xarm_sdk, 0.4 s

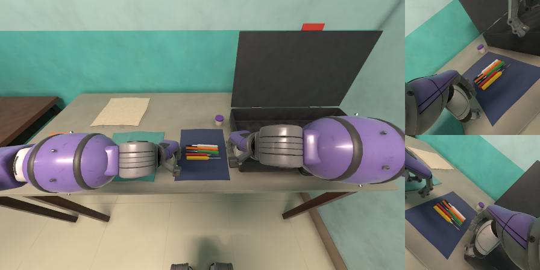R 407 -107 129, 0 -1 -100, 98 18 0, 32, tips 16 24 124, 24 72 125, 6 71 125, -10 40 65. L 412 104 78, 0 0 -100, -99 17 0, 31, tips 15 -25 124, 23 -71 125, 6 -71 125, -10 -40 65. Base. Head 0 49. Camera 161 0 520, 66 0 -75, 0 -100 0
right.set_servo_cartesian([407.3, -106.8, 128.8, 180.0, 0.4, 100.2])
right.set_gripper_position(283)
right.move_thumb(15.7, 24.5, 123.8)
right.move_index(23.6, 71.8, 124.8)
right.move_middle(6.3, 71.0, 124.7)
right.move_ring(-9.8, 40.4, 64.9)
left.set_servo_cartesian([412.3, 104.5, 78.2, -179.8, 0.1, -99.8])
left.set_gripper_position(273)
left.move_thumb(15.5, -24.8, 124.0)
left.move_index(23.4, -70.6, 125.0)
left.move_middle(6.3, -70.8, 124.8)
left.move_ring(-10.0, -40.1, 65.2)
base.move(0.0, 0.0, 0.0)
head.move(0.1, 48.8)

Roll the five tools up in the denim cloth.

right.set_servo_cartesian([405.7, -91.1, 96.9, 180.0, 0.4, 100.2])
right.set_gripper_position(320)
right.move_thumb(14.8, 21.3, 124.7)
right.move_index(23.6, 72.4, 125.7)
right.move_middle(6.3, 72.5, 125.7)
right.move_ring(-9.9, 40.2, 65.3)
left.set_servo_cartesian([409.4, 97.5, 64.2, -179.8, 0.1, -99.8])
left.set_gripper_position(315)
left.move_thumb(15.5, -21.7, 124.0)
left.move_index(23.4, -72.5, 125.1)
left.move_middle(6.3, -72.3, 125.2)
left.move_ring(-10.0, -40.0, 66.6)
